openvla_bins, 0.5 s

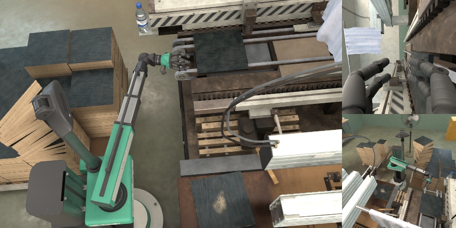R 91 -292 1843, 99 9 -14, 8 45 89, 36, tips 18 -26 147, 18 26 146, -18 26 146, -18 -26 146. Camera 1867, -7 -45 -89

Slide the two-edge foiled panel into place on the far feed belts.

119 72 200 127 77 113 73 128 128 128 128 128 128 128 128 128 128 128 128
